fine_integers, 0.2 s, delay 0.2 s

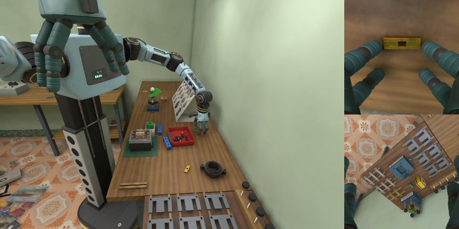R 400 -298 507, 0 0 -100, 18 98 0, 112, tips 19 -66 131, 19 66 131, -19 66 132, -19 -66 131. L 480 337 23, 0 0 -100, -60 80 0, 43, tips 19 30 131, 19 -29 131, -19 -29 131, -19 29 131. Base. Camera 659 -496 582, -36 80 -48, 90 43 3
40043,-29787,50688,2865,31278,-2,11170,1866,-6584,13113,1857,6599,13130,-1857,6598,13158,-1857,-6613,13146,48050,33716,2294,9988,-29771,22,4277,1850,2972,13080,1857,-2925,13111,-1857,-2922,13075,-1857,2945,13053,0,0,0

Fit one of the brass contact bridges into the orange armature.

40023,-29786,50692,2866,31286,15,11170,1866,-6583,13161,1857,6600,13132,-1857,6598,13159,-1857,-6547,13135,48020,33742,1801,9994,-29789,26,4267,1850,2978,13076,1857,-2937,13104,-1857,-2989,13059,-1857,2931,13040,1,0,0
